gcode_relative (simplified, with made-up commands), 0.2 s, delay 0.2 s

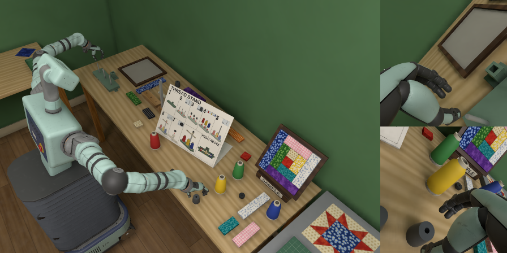R 423 -590 64, 0 0 -100, 90 -44 0, 55, tips 13 6 105, 20 73 106, 5 73 105. L 547 621 132, 0 0 -100, -100 1 0, 27, tips 13 -20 105, 20 -59 106, 5 -59 105. Base. Camera -60 -1133 1287, 43 54 -72, 78 -63 1

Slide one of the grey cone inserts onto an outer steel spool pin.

T1 G91 G1 X-0.4 Y1.3 Z-0.2
T2 G91 G1 X0.4 Y0.8 Z-0.4 A0.0 B0.0 C0.0 S26.6
